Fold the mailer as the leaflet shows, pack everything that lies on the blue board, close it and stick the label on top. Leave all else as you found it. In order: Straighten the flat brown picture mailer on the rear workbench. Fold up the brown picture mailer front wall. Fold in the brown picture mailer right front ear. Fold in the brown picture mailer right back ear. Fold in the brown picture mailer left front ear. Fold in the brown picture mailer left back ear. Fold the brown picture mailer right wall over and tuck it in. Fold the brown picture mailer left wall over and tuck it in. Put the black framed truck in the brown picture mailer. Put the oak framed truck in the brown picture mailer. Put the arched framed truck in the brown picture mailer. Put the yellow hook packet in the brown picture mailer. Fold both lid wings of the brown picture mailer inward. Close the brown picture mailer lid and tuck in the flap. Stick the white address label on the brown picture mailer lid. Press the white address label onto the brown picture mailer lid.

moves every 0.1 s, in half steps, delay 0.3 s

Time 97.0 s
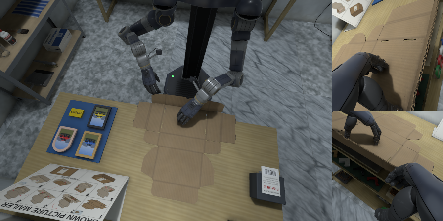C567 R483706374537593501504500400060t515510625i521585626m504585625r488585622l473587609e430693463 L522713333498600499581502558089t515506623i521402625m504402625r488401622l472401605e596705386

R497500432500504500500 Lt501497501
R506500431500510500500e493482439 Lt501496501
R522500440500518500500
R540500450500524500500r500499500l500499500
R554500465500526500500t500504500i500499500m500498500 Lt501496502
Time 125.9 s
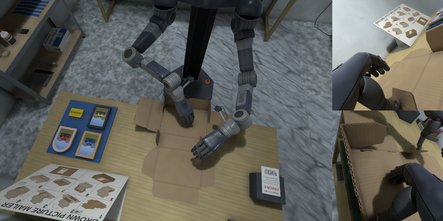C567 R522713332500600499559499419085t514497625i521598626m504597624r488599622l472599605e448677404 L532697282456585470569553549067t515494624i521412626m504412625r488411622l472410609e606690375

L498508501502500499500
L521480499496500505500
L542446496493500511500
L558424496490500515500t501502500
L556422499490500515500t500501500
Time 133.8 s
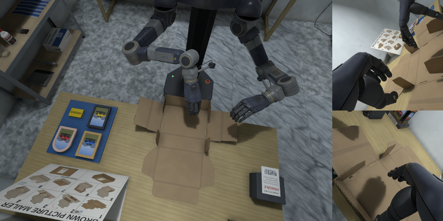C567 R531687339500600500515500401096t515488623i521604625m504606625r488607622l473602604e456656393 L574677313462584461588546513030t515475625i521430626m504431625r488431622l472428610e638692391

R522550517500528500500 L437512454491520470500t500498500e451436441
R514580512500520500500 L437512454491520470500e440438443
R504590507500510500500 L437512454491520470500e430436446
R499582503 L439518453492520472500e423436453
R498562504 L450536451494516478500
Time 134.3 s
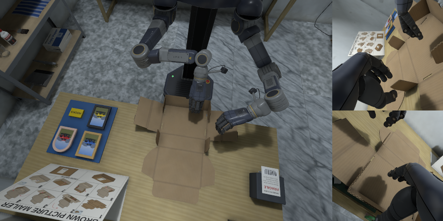C567 R537695343500600500487500401096t515488623i521604625m504606625r488607622l473602604e465656389 L559681301477589462597522494026t515474624i521433626m504433625r488432622l472430609e630678377

R499542503i501500500r500497500l499501499 L462552453495512484500
R501522497t500506502i500497501m500499500 L481540472497506490500
R499508491t500503501m500497500r500497500l499500500
R498510489t500503501i500499500r500497500 L503500501
R497510488t500509502i500496501m500498501r500495500l500499501
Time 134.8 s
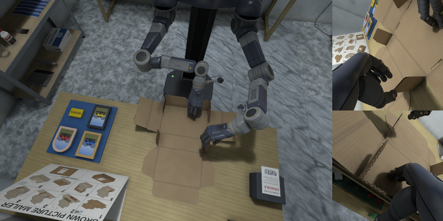C567 R538712343500600500485500401096t515488623i521603625m504605625r488605622l473601604e466666390 L546690288490591460597500478026t515473624i521433626m504433625r488432622l472430609e610664365

R496512489t500518503i500493501m501497501
R496512489t500519503i500494501
R497514488t500512501i500497500m501498500r500497500l500499501
R497516488t500499500i500501499m500501501r500495500l500497502
R496518489t500492499i500505498m500503500
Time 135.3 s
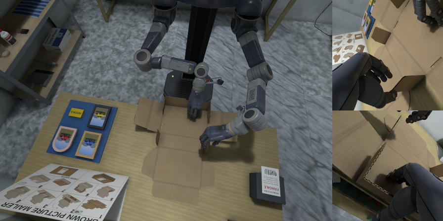C567 R537713340500600498485498401077t515502626i521594628m503596625r488599622l473598605e466667390 L546691288491591459598500478026t515473624i521433626m504433625r488432622l472430609e608664365

R494518490i501507498
R495520491i501508497
hold
hold
R496518500507502500500t500501500i501503499m500499500r500498500l500499500
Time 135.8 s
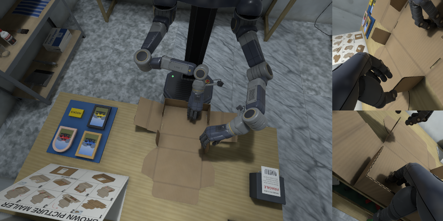C567 R537712337500600497485497401077t515501626i520589628m504597625r488595622l473595607e466667390 L546691288491591459598500478026t515473624i521433626m504433625r488432622l472430609e608664365

Rt500502500i501502500m500498501r500497500l500498501
L499502498
Rt500502500 L500514496
R497518502 L500524493
L501530490
L501530490
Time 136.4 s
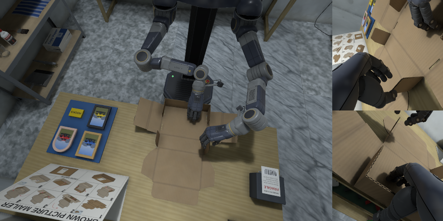C567 R537713336500600497484497401076t515502626i520590626m504597625r488592622l472594608e466667390 L546691287491591459598500478026t515473624i521433626m504433625r488432622l472430609e608664365

L501530490
L502528492500502500500
L500518496
hold
hold
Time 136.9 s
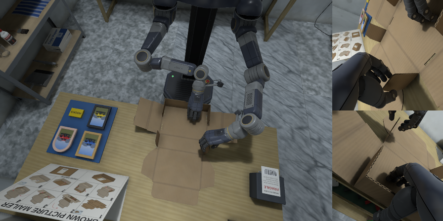C567 R537713336500600497484497401075t515503626i520590626m504597625r488592622l473593608e466667390 L547699285491591459597500478026t515473624i521433626m504433625r488432622l472430609e604666365

Lt500496500i500505500m500504500r500504500l500504500
Lt500495500i500506500m500505500r500505500l500505500
Li500506500m500505500r500505500l500505500
Lt500496500i500506500m500505500r500505500l500506500
Lt500496500i500506500m500505500r500505500l500506500
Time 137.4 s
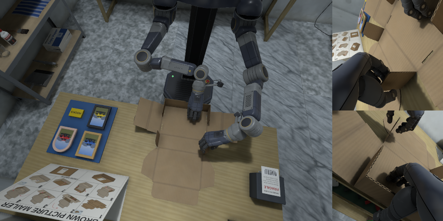C567 R537713336500600497484497401075t515503626i520590626m504597625r488592622l473593608e466667390 L547701284490591459597500477022t515472624i521435626m504435625r488434622l472432610e604666365

Lt500496500i500507500m500505500r500505500l500506500
Lt500496500i500507500m500505500r500505500l500506500
Lt499495500i500506499m500505500r500505500l500506500
Lt499495500m500505500r500505500l500506500
Lt500498499i500504499m500501500r500508500l500507500
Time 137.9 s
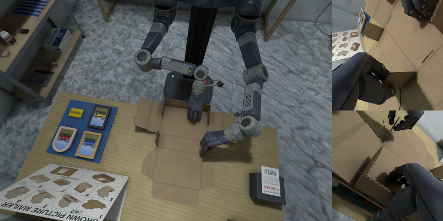C567 R537713336500600497484497401075t515503626i520590626m504597625r488592622l473593608e466667390 L547701284490591459597500477007t516465624i521445626m504443625r488442622l472441610e604666365

Lt501492497i500507498m500501499r500507500
Lt501487495i499511496m500501498
L500500504t501485494i499511495m500502498
L499490517498500501500t501484495i499512496m500503499r500501500
L498482532t502485495r500503499
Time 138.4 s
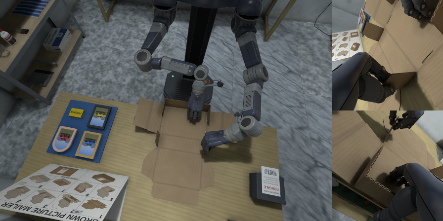C567 R537713336500600497484497401075t515503626i520590626m504597625r488592622l473593608e466667390 L547701284490591459597500477000t515463624i521448626m504447625r488451622l472450610e604666365

L501482541498500501500i499513495
L504484546
L507490550500500500500e543522516
L506496552500500500500i498510496m500501499e541522518
L506502552500500500500t503482493e536526521
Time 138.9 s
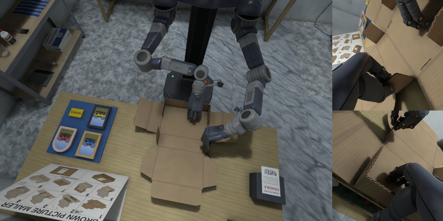C567 R537713336500600497484497401075t515503626i520590626m504596625r488592622l473593608e466667390 L547697291490590457597500477000t515463625i522449626m504449624r487453622l472451610e613672368

L507506550e531526521
L507512547501500502500t505482494i499509497r501505498
L506518545501500502500
L505524544500500500500
L507530538500500500500
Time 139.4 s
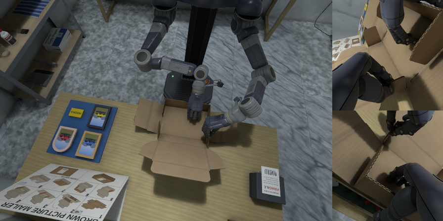C567 R537713336500600497484497401075t515503626i520590626m504596625r488592622l473593608e466667390 L549698302490589455597500478000t513463624i521450626m504449624r487451623l472451610e621677372

L504536526t507482493r502506497
L503540512
Rt500501500i500502500m500498500r499499500 L502530503
Lt506483494l501501499
hold
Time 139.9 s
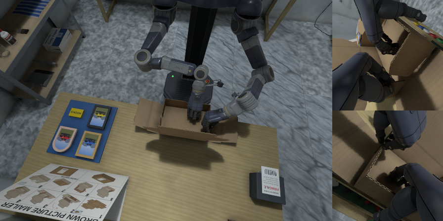C567 R537713336500600497484497401076t515503626i521591626m504597625r488592622l473593608e466667390 L550705311489588454597500477000t514463624i521450626m504449624r486451622l472450610e626687379

L502512496
Rl500499500
L502512496l499500500
hold
hold
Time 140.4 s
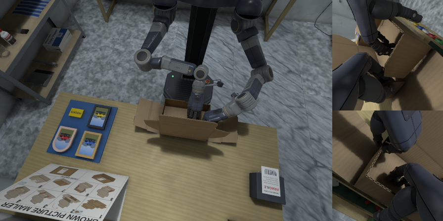C567 R537713336500600497485497401075t515504626i520591626m504597625r487591622l473592608e466667390 L550706312489588454597500477000t515463624i521450626m504449624r487451622l472451609e626687380

L502516496492498502500
L503520498481498504500
L504522500475498505500e518534534
L504524500475500505500
L502524499474500507500i499508497m500500501r502508496l501501500
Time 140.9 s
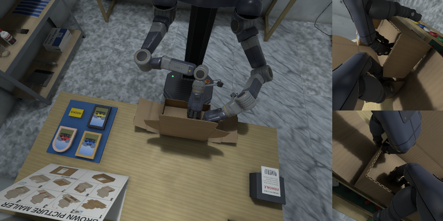C567 R537713336501600497485497401075t515504626i520591626m504597625r487591622l473592608e466667390 L549706312488585449597500477000t515463624i521450626m504449624r487451622l471450609e627689381

L502526499474498507500
L502524499474498507500
L501524502475500505500m500501499
L502522499483500503500
hold
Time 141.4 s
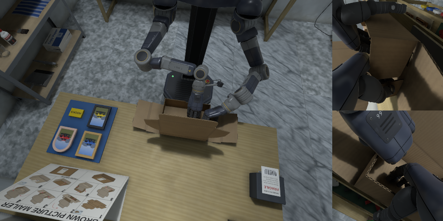C567 R537713336501600497484497401075t515504626i520591626m504597625r487591622l473592608e466667390 L550708312483568429597500477000t515462624i520450626m504448625r486450623l471450610e630699391

Rt500502500i501500500m500497501r500503500l500503499 Lt502484494i500510496m500502499r502505498
Rt500503500
Rt500493498i500506499m499500500r500505500l500505498
R498518504i500507499m499500500
R499518505t500490499i500511499m499502501r500505500l500503499 L499518498
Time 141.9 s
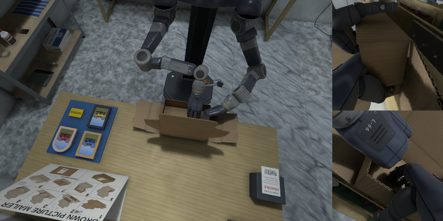C567 R537713336500600496484496401073t515505626i521590626m505596625r487593622l472594607e466667390 L550708312482561423597500477000t515463624i522450626m504448624r486450623l471451609e630703396

R497516507i501511499m500501501l500502499
R497516507
R497516507t500497500m499503501r501503500l500502499
R498512508i500499501l499504498
R497478507m499502502e498480497
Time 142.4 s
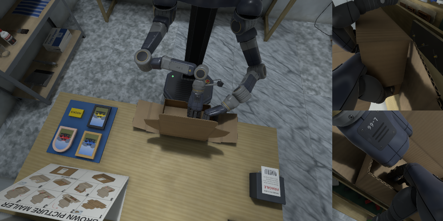C567 R537713337500600497485497401090t515495625i521602625m504600624r487599622l473598606e466667390 L550708312482561423597500477000t515463624i522450626m504449624r487450623l471451609e630703396

R498434504e502460492
R498400501m500499501e504450491
R498394504t500496499i500504499m500503500r500505500l500505497e500444493
R475412513495496499500l500506497
R447434525486490499500
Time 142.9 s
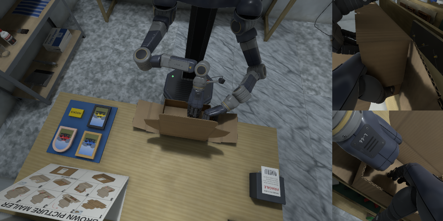C567 R537701338500600499484499401094t515492624i521601626m504603626r488601622l472599605e466660388 L550708311482561423597500477000t515463624i522450626m504449624r487450623l471451609e630703396

R421464536478486499500
R406490542473486498500e385522576
R401504545473484498500e380534600
R402508547473484498500e386540622
R404508546473484498500
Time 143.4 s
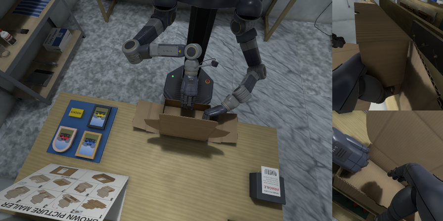C567 R524686344501599486492487401096t515488623i521604625m504606626r488606622l472604602e454655394 L550708311482561423597500477000t515463624i522450626m504449624r487450623l471451609e630704396

R404506546473484498500
R405506543475484497500e440552692
R406506542476484498500e466540704
R406506542474486499500e494516704
R409506543473486498500
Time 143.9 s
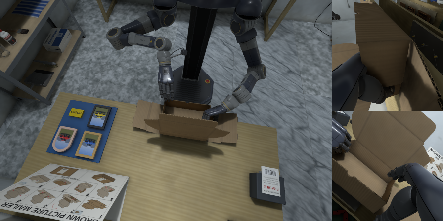C567 R497687356508592462506461408096t515488623i521604625m504606626r488606622l472604602e425668430 L550708312482561423597500477000t515463624i522450626m504449624r487450623l471451609e630704396

R416504539476486496500
R426502533479488496500
R432502527480490498500
R429514526478490499500
R426534528477488497500
